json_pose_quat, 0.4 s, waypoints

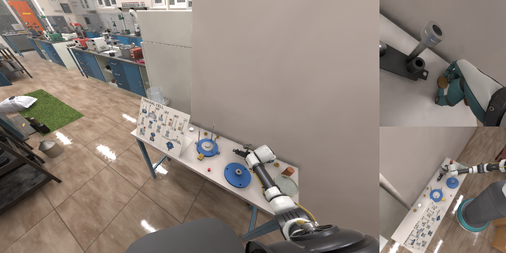R 393 -576 -4, -15 -10 -98, 54 -84 1, 21, tips 17 22 106, 17 72 107, 6 44 74, -10 40 66, -22 39 60. Base. Head -13 42. Camera 74 -24 724, 71 -17 -68, -23 -97 0
{"arm": {"position": [0.393, -0.576, -0.004], "rotation": [0.029, 0.955, 0.281, -0.085], "gripper": 0.021, "thumb": [0.017, 0.022, 0.106], "index": [0.017, 0.072, 0.107], "middle": [0.006, 0.044, 0.074], "ring": [-0.010, 0.040, 0.066], "little": [-0.022, 0.039, 0.060]}, "base": [0.000, 0.000, 0.000], "head": [-0.233, 0.739]}

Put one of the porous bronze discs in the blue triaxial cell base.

{"arm": {"position": [0.392, -0.575, -0.005], "rotation": [0.026, 0.955, 0.281, -0.087], "gripper": 0.004, "thumb": [0.017, 0.027, 0.105], "index": [0.018, 0.065, 0.105], "middle": [0.006, 0.044, 0.071], "ring": [-0.010, 0.040, 0.063], "little": [-0.021, 0.039, 0.057]}}
